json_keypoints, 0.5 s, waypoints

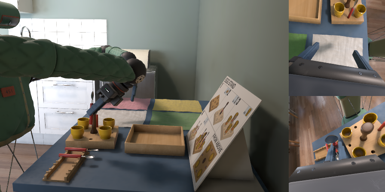R 596 -174 148, -69 -16 -71, 3 97 -25, 11. L 591 182 119, -2 -57 -82, -100 4 0, 109. Base. Camera 975 -1058 419, -20 95 -22, 98 21 2
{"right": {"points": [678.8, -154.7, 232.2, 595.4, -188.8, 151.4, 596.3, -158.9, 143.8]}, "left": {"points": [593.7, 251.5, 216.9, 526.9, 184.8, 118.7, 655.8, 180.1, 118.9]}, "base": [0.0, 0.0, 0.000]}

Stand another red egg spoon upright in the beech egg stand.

{"right": {"points": [662.1, -128.7, 218.2, 582.7, -163.1, 133.9, 576.9, -137.0, 133.1]}, "left": {"points": [594.0, 251.1, 216.9, 527.2, 184.6, 118.6, 656.1, 179.9, 118.8]}}
